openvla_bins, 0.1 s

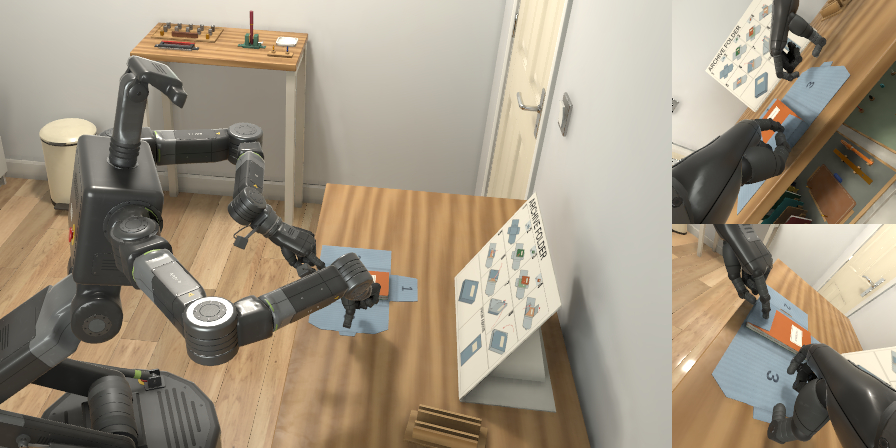R 36 204 1697, -3 83 56, 26 -54 80, 28, tips 16 17 107, 16 77 108, 6 43 74, -10 40 66, -22 39 60. L -73 120 1856, 23 78 59, -93 -1 38, 0, tips 33 -78 95, 29 -112 120, 5 -40 64, -10 -38 59, -22 -38 55. Base. Camera 1098, 5 -85 -53

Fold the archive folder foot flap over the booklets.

127 135 127 128 128 128 75 128 128 128 128 128 128 128 128 128 128 128 128 128 128 128 128 128 128 128 128 128 0 128 128 128 128 128 128 128 128 128 128 128 128 128 128 128 128 128 128
